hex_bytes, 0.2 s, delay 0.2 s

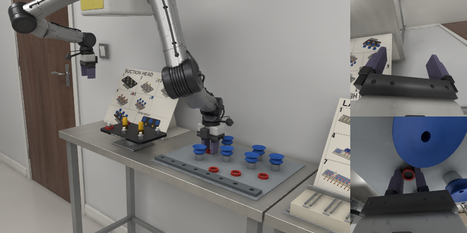R 140 475 1268, 0 100 0, 74 0 -67, 29. L -437 258 1745, 0 100 0, -50 0 86, 94. Base. Camera 489, 0 26 97, 100 -1 0

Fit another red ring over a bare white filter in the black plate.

7DC79968C800800800B2F800800800800800800000800800800
